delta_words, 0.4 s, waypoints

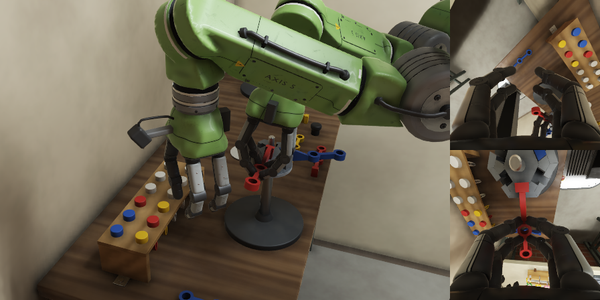R 77 445 668, -16 98 -9, 93 12 -34, 2, tips 18 -10 146, 18 8 147, -18 9 146, -18 -9 146. L -30 410 532, 0 100 0, -46 0 89, 30, tips 18 23 146, 18 -23 147, -18 -23 147, -18 23 147. Base. Camera 647, 2 52 85, 100 -3 0

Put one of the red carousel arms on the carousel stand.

R left 2 down 7 near 1 tipaway 2 tipright 3 close 2t500516492i500477488m500478488r500521489 L left 1 down 1 tipaway 0 close 1t500500500i500500499m500500499r500500499 B500500500
